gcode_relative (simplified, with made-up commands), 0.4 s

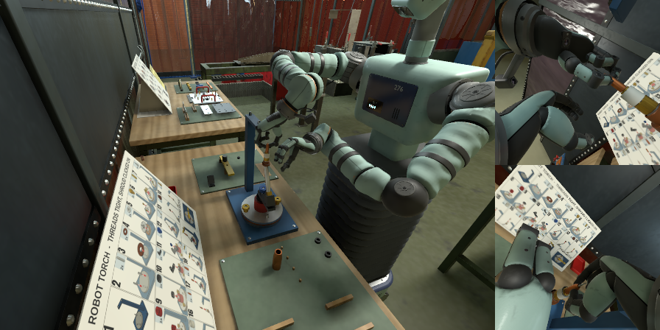R 524 7 286, 0 -4 -100, 97 -24 1, 1, tips 14 27 90, 16 44 92, 5 38 53. L 515 98 283, 75 37 -55, -49 -25 -84, 35, tips 13 -16 105, 20 -63 105, 5 -63 105. Base. Camera 781 569 624, -28 -79 -55, -95 32 1

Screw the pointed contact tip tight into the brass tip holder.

T1 G91 G1 X3.1 Y4.8 Z-0.8 A0.3 B0.6 C5.2 S3.7
T1 M100 (thumb) -2.0 -15.5 7.3
T1 M100 (index) -3.1 14.7 8.5
